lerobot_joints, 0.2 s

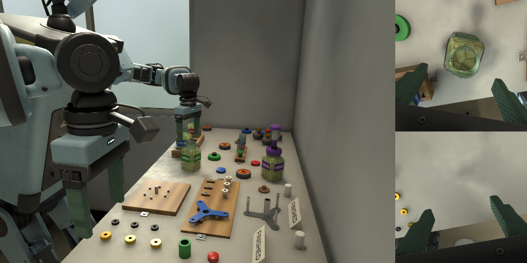R joints 126 77 -99 118 -82 96 -139, 387 -392 266, -1 1 -100, 0 -100 -1, 80. L joints 47 80 -37 134 79 -91 25, 318 362 148, 0 0 -100, -42 -91 0, 92. Torso joints 472. Base. Camera 605 -723 494, -22 93 -28, 97 22 0
{"right_j1.pos": 125.9, "right_j2.pos": 77.1, "right_j3.pos": -99.3, "right_j4.pos": 117.6, "right_j5.pos": -81.8, "right_j6.pos": 95.5, "right_j7.pos": -139.3, "right_grip.pos": 73, "left_j1.pos": 47.2, "left_j2.pos": 79.8, "left_j3.pos": -37.2, "left_j4.pos": 134.0, "left_j5.pos": 78.6, "left_j6.pos": -90.9, "left_j7.pos": 24.9, "left_grip.pos": 84, "t1.pos": 472.4, "forward.pos": 0.0, "left.pos": 0.0, "turn_left.pos": 0.0}

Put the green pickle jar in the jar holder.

{"right_j1.pos": 126.0, "right_j2.pos": 77.2, "right_j3.pos": -99.3, "right_j4.pos": 117.8, "right_j5.pos": -81.8, "right_j6.pos": 95.6, "right_j7.pos": -139.2, "right_grip.pos": 73, "left_j1.pos": 48.5, "left_j2.pos": 77.2, "left_j3.pos": -41.8, "left_j4.pos": 132.1, "left_j5.pos": 74.9, "left_j6.pos": -89.7, "left_j7.pos": 25.6, "left_grip.pos": 84, "t1.pos": 472.2, "forward.pos": 0.0, "left.pos": 0.0, "turn_left.pos": 0.0}
